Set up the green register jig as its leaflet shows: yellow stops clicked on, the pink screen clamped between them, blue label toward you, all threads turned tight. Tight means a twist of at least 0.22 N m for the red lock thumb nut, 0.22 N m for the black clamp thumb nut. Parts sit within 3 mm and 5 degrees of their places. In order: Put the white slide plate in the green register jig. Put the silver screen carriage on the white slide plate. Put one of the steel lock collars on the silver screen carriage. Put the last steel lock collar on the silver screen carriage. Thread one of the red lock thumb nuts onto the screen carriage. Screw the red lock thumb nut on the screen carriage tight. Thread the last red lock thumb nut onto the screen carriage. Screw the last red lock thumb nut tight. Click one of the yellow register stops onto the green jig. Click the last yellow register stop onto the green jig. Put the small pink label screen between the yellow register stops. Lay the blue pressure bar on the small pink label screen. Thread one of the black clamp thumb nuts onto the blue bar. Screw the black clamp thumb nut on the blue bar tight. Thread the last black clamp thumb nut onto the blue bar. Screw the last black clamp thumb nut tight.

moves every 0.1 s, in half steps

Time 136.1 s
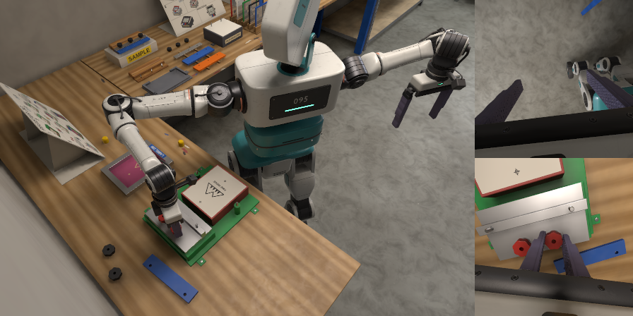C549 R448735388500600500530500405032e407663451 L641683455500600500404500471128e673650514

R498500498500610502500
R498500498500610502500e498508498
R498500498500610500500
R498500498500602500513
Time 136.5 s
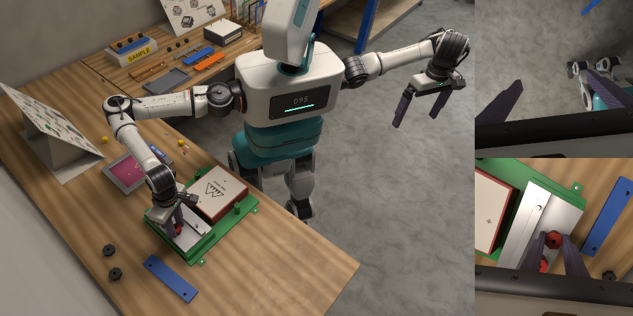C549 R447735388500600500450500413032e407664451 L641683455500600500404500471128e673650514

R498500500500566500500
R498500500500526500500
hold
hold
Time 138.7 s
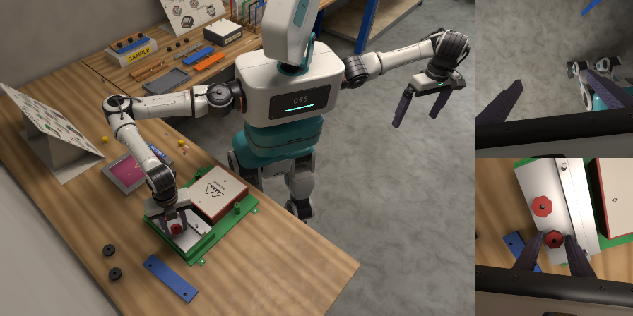C549 R447735388499600500590500543045e407663451 L641683455500600500404500471128e673650514

R500500498500392498500
R500500500500390498500
R500500500500390500500e500504498
R500500500500398500460
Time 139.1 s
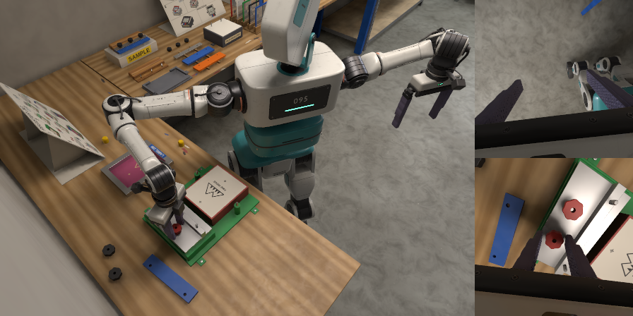C549 R447735388500600500529500596045e407663451 L641683455500600500404500471128e673650514

R500500500500436500460
R500500500500476500460
R500500500500494500500
R500500500500498500460
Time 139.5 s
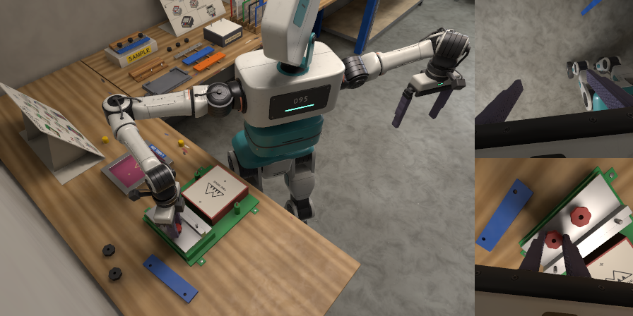C549 R447735388500600500509500600033e407663451 L641683455500600500404500471128e673650514

R500500498500500500490
R500500498500500500490
R500500498500500500490
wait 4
R500500498500546500500
R500500498500592500500
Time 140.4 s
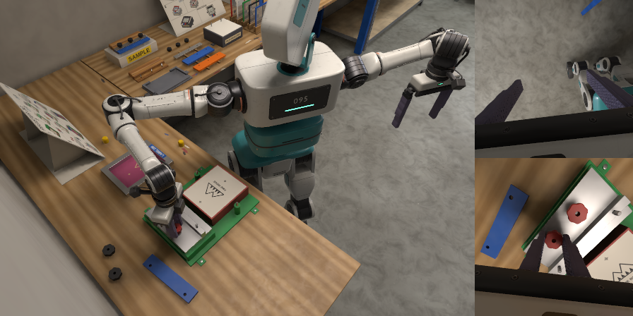C549 R447735388500600500532500595033e407663451 L641683455500600500404500471128e673650514

R500500498500606500500
R500500498500606500500
R500500498500608500500
R500500498500608502500e498508498
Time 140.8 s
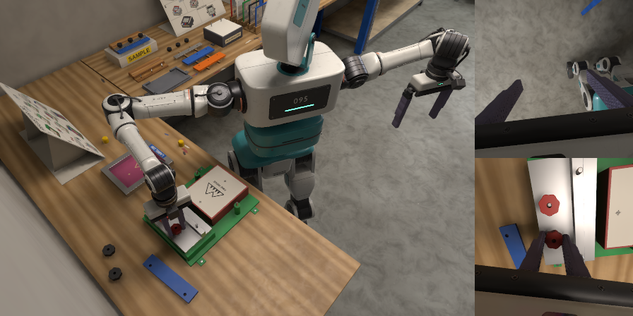C549 R447735388500600500590500543033e407663452 L641683455500600500404500471128e673650514

R500500498500608502500
R500500498500608500500
R500500498500608500500
R500500498500608502500
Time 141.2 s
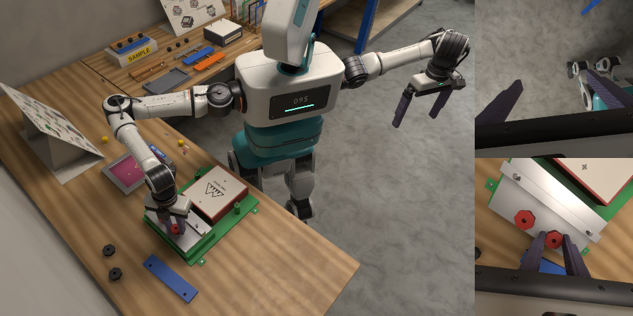C549 R447735388500600500593500464033e407663452 L641683455500600500404500471128e673650514

R500500498500608502500
R500500498500608500500
R500500498500608500500
R500500498500604500500
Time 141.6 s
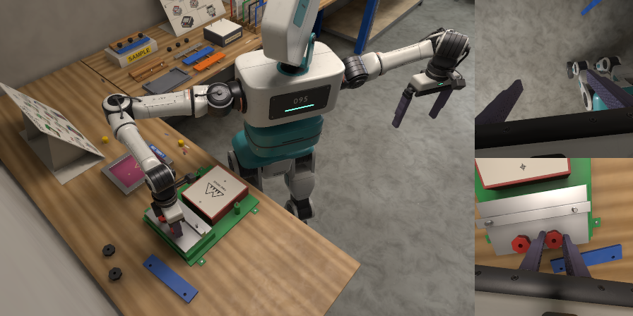C549 R447735388500600500540500408034e407663452 L641683455500600500404500471128e673650514

R500500500500474500500
hold
hold
hold
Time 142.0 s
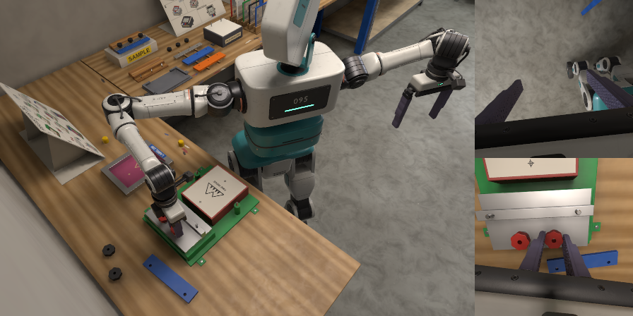C549 R447735388500600500558500418033e407663452 L641683455500600500404500471128e673650514

hold
R502500500500514500500
R502500500500526500500
R500500500500522500500
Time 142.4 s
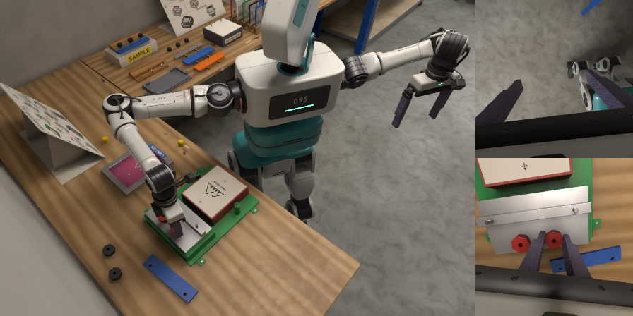C549 R447735388500600500549500413033e407663452 L641683455500600500404500471128e673650514

hold
hold
R500500500500518500500
R500500500500532500500
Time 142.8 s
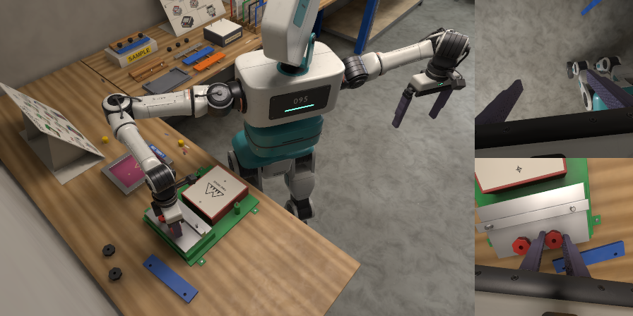C549 R447735388500600500540500408033e407663452 L641683455500600500404500471128e673650514

R500500500500524500500
hold
hold
R500500500500536500500
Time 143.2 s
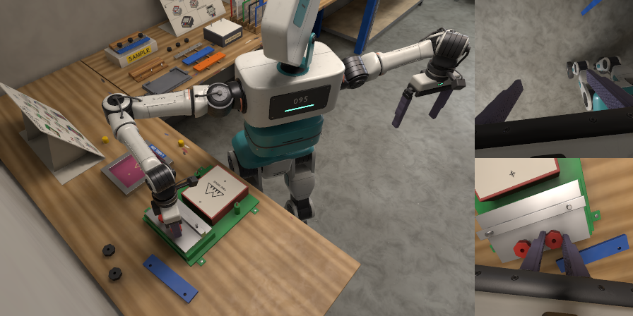C549 R447735388500600500530500405032e407663452 L641683455500600500404500471128e673650514

R500500500500570500500
R500500500500582500500
R500500500500580500500
R500500500500480500500
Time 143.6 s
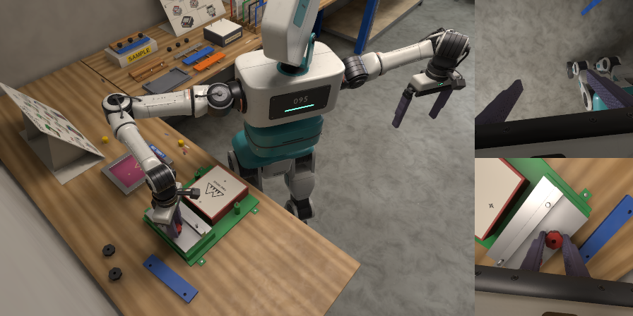C549 R447735388500600500484500401032e407662451 L641683455500600500404500471128e673650514

R498500500500448500500
hold
hold
hold
R498500500500512500500
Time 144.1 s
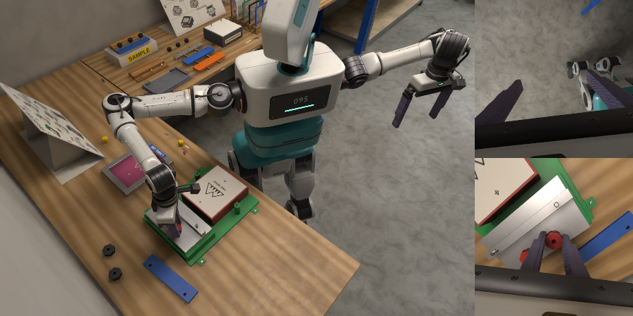C549 R447735388500600500502500400031e407662452 L641683455500600500404500471128e673650514

R498500500500524500500
R500500500500522500500
R500500500500514500500
hold
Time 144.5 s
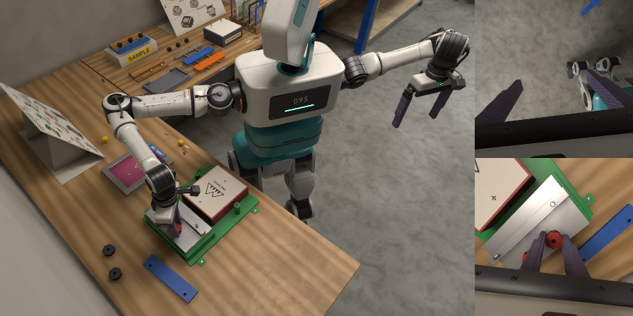C549 R447735388500600500492500400031e407662452 L641683455500600500404500471128e673650514

hold
R500500500500506500516
hold
hold
hold
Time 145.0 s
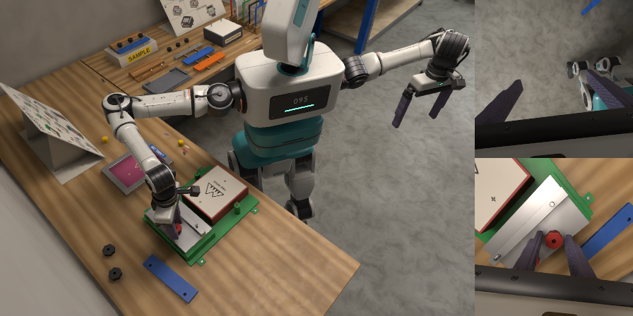C549 R447735388500600500491500400047e407662452 L641683455500600500404500471128e673650514

hold
hold
R500496500
R500480500
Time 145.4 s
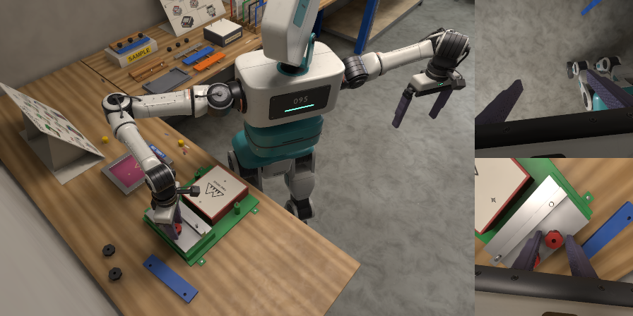C549 R447734388500600500490500401047e407662452 L641683455500600500404500471128e673650514

R500462500500500500506
R500454502
R500458500500500502500
R500474500
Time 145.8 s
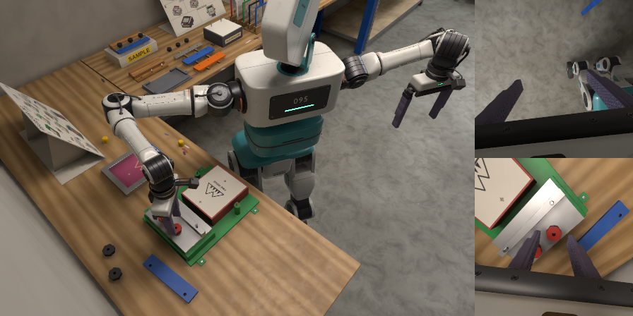C549 R447725388500600500490500401053e407662452 L641683455500600500404500471128e673650514

hold
hold
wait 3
B500500496
B500500485
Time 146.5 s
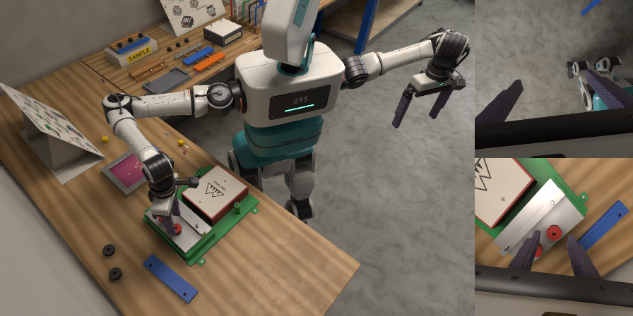C549 R447725389499600500489500401053e407662452 L640683454500600500404500472128e673650513

B500500470
R498500500 L498500498 B500500456
R496500502 B500500444
B500500435
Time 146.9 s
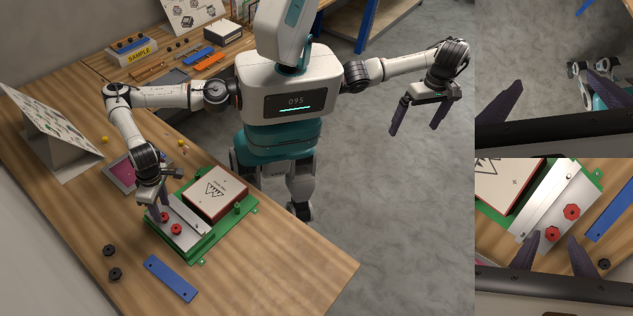C549 R434725401499600500477500403053e402662469 L634683441500600500401500484128e674650496

B500500431
B500500431
B500500435
B500500443
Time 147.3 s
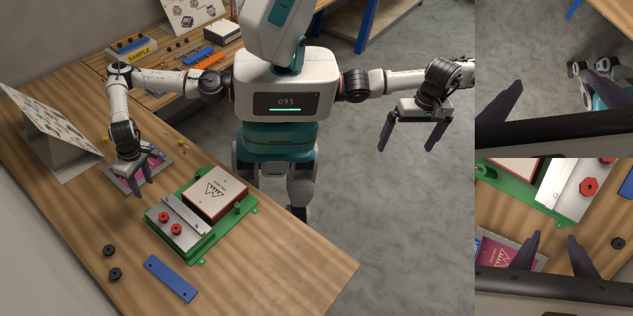C549 R416725425500600500457500410053e399662498 L620683422500600500400500505128e671649467

B500500454
B500500467
R502500498 B500500482
L502500500 B497500494
